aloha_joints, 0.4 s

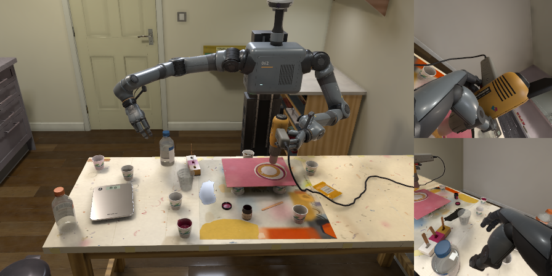R joints -31 76 35 74 120 -78 -35, 352 -643 974, -5 43 -90, 99 12 0, 70, tips 17 3 123, 27 90 124, 6 90 125, -13 40 66. L joints 13 31 -42 116 51 -12 77, 519 -77 1014, -7 -100 6, -99 7 9, 68, tips 16 -3 124, 28 -98 126, 6 -76 125, -14 -42 57. Torso joints 677. Base. Camera 1731 -465 1683, -88 6 -48, 6 100 1
[0.225, 0.542, -0.735, 2.019, 0.898, -0.211, 1.352, 0.71, 0.016, -0.003, 0.124, 0.028, -0.098, 0.126, 0.006, -0.076, 0.125, -0.014, -0.042, 0.057, -0.535, 1.324, 0.615, 1.288, 2.099, -1.354, -0.606, 0.73, 0.017, 0.003, 0.123, 0.027, 0.090, 0.124, 0.006, 0.090, 0.125, -0.013, 0.040, 0.066, 0.677, 0.000, 0.000, 0.000]

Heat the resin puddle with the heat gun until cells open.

[0.225, 0.517, -0.735, 2.013, 0.879, -0.221, 1.351, 0.55, 0.019, -0.034, 0.122, 0.028, -0.087, 0.128, 0.006, -0.061, 0.120, -0.013, -0.042, 0.057, -0.539, 1.323, 0.619, 1.291, 2.099, -1.354, -0.606, 0.72, 0.017, 0.003, 0.123, 0.027, 0.090, 0.124, 0.006, 0.090, 0.125, -0.013, 0.040, 0.066, 0.677, 0.000, 0.000, 0.000]
